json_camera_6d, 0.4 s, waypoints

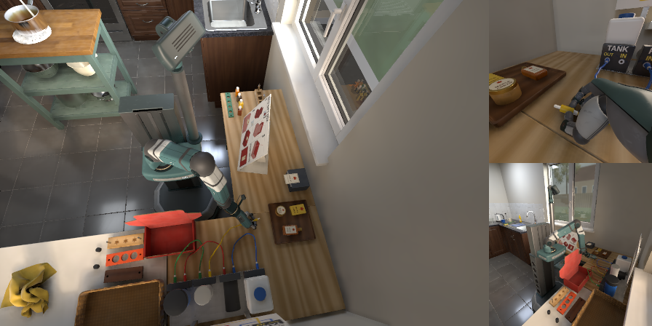R 59 328 1267, 58 17 80, 30 86 -41, 0, tips 18 37 105, 19 61 107, 7 45 63. Base. Camera 2037, 6 -44 -89
{"arm": {"position": [0.059, 0.328, 1.267], "rotation": [0.755, -0.478, -0.450, 0.303, 0.862, -0.406], "gripper": 0.000, "thumb": [0.018, 0.037, 0.105], "index": [0.019, 0.061, 0.107], "middle": [0.007, 0.045, 0.063]}, "base": [0.000, 0.000, 0.000]}

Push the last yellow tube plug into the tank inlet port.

{"arm": {"position": [0.060, 0.326, 1.228], "rotation": [0.847, -0.117, -0.519, 0.060, 0.990, -0.125], "gripper": 0.000, "thumb": [0.019, 0.046, 0.100], "index": [0.020, 0.052, 0.103], "middle": [0.007, 0.045, 0.063]}, "base": [0.000, 0.000, 0.000]}
